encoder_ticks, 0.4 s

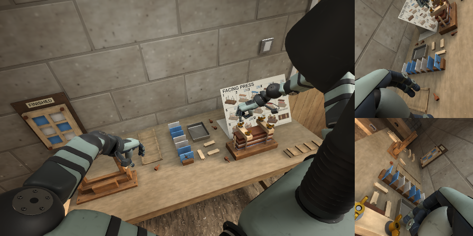R joints 143 39 -20 97 -39 -29 -73, 498 -329 191, 13 16 -98, 59 78 21, 0, tips 18 37 68, 15 40 105, 5 37 62, -8 34 55. L joints 150 39 20 103 12 -33 -74, 510 210 273, 0 0 -100, -54 84 0, 41, tips 13 -12 105, 20 -66 105, 5 -66 105, -8 -34 55. Torso joints 749. Base. Camera 31 253 779, 71 -35 -61, -52 -85 -12
3672,2491,1823,3157,1600,1719,1219,0,18,37,68,15,40,105,5,37,62,-8,34,55,3750,2493,2280,3225,2187,1668,1209,41,13,-12,105,20,-66,105,5,-66,105,-8,-34,55,749,0,0,2048

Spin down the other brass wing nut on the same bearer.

3673,2504,1811,3205,1614,1751,1169,0,18,38,68,14,41,105,5,37,62,-8,34,55,3749,2493,2280,3223,2187,1667,1209,41,13,-12,105,20,-67,105,5,-67,105,-8,-34,55,749,0,0,2048
